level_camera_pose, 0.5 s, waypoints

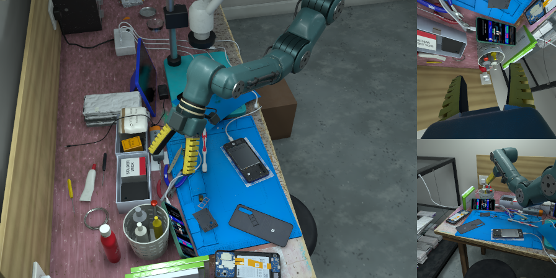R -95 825 651, -37 77 -51, 78 -4 -62, 83. Camera 1034, 0 75 66, 100 0 0
R476706413463577449578496438083

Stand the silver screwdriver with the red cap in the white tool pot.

R480702417463578449578496438092
